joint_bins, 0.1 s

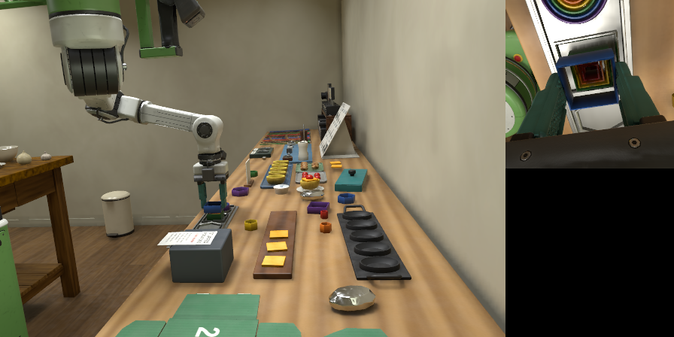R joints -120 80 112 116 -71 -75 90, 492 303 54, 0 0 -100, 100 0 0, 50. Torso joints 498. Base. Camera 779 -837 386, -14 97 -20, 99 13 -6

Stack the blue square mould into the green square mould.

128 128 128 127 128 128 128 123 128 128 128 128
